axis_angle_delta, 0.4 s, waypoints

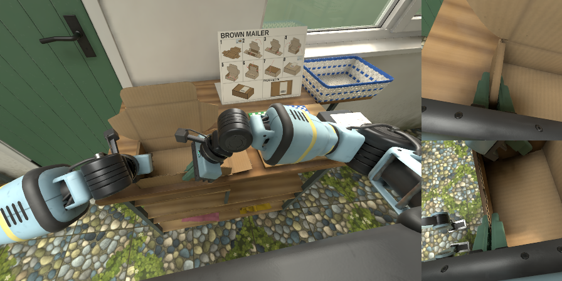R 437 13 46, 3 56 -83, 100 -2 3, 3. L 528 152 25, 66 -2 -75, -2 -100 1, 9. Base. Head -10 50. Camera 206 -14 472, 63 -11 -77, -18 -98 0

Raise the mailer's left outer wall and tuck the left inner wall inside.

right position: 0.1 0.1 0.1; rotation: 0.85 0.29 0.44 0.9; gripper: 0.0
left position: 0.0 0.0 -0.4; rotation: 0.14 -0.71 -0.69 0.6; gripper: 0.7
base: 0.0 0.0 0.0
head: 0.1 -0.2
